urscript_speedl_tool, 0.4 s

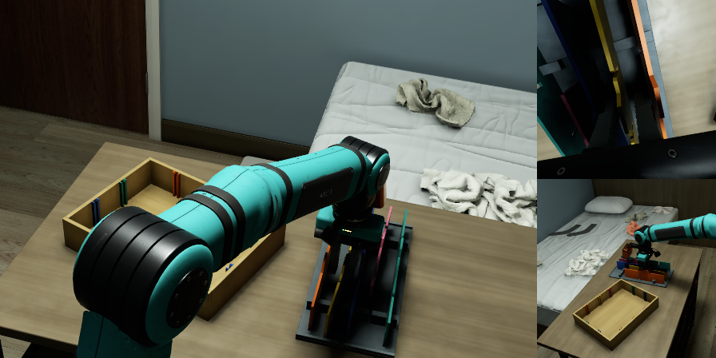R 197 958 1059, 0 100 0, -96 0 29, 20. Camera 1020, 4 59 81, 100 -7 0

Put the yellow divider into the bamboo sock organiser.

speedl(in_tool([-0.001, -0.001, 0.000, 0.00, 0.00, 0.00]), a=5)
rq_move(255)
